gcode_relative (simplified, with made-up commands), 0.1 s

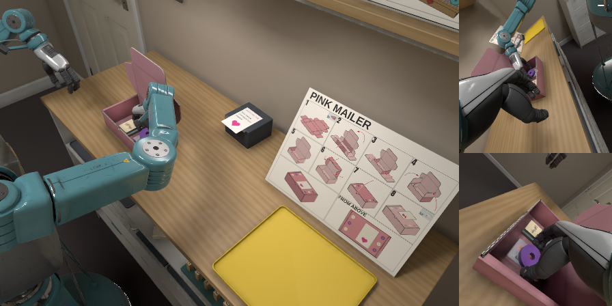R 529 80 855, 0 0 -100, 3 100 0, 59, tips 15 9 125, 22 83 126, 4 83 125. L 399 320 973, 0 0 -100, -38 93 0, 39, tips 15 -20 125, 21 -74 125, 4 -74 125. Base. Camera 134 -737 1630, 48 51 -71, 73 -69 0

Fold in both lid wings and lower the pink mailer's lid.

T1 G91 G1 X-0.2 Y0.1 Z17.7 A0.0 B0.0 C0.0 S59.0
T2 G91 G1 X0.0 Y0.0 Z0.0 A0.0 B0.0 C0.0 S39.4
